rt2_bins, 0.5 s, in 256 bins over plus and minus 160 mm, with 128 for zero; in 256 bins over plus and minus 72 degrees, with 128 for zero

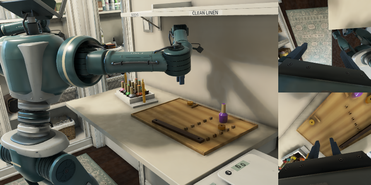R 422 -408 154, 0 1 -100, -76 -65 -1, 34. L 290 282 231, 0 0 -100, -64 -77 0, 110. Base. Camera -594 -876 483, 78 53 -32, 54 -84 -8

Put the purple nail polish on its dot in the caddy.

0 111 38 117 127 128 128 176 128 128 128 128 128 128 0 128 128 128
